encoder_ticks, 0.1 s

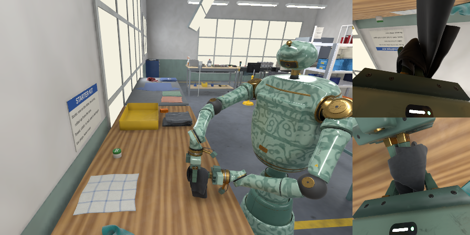R joints 79 0 -92 50 106 -88 -78, 555 0 919, 3 7 -100, 43 90 8, 52. L joints 43 21 -86 82 -56 -54 -63, 543 -1 930, 90 -44 3, 41 86 29, 4. Torso joints 395. Base. Camera 911 684 1518, -33 -87 -36, -94 34 2
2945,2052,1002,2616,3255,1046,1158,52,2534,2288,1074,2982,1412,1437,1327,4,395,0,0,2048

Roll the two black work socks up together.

2946,2061,1001,2632,3255,1046,1165,51,2535,2287,1072,2983,1411,1439,1325,0,395,0,0,2048
